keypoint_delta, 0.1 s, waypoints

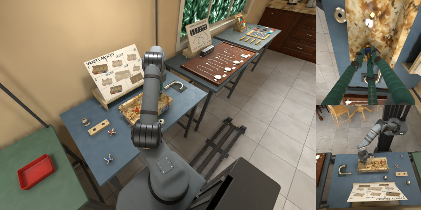R 8 677 721, 1 100 1, -100 1 -3, 25. Base. Camera 806, 0 74 67, 100 0 0

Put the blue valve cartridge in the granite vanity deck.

R501508500488500500508499500
